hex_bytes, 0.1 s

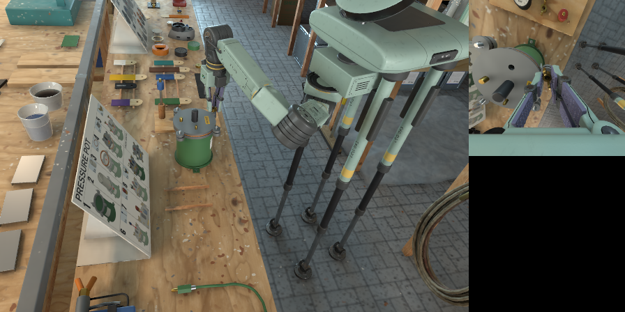R -4 691 1002, 0 100 0, 87 0 48, 15. Base. Camera 879, 7 67 73, 100 -10 0

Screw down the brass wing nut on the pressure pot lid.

800800800801802AA0E92800800800
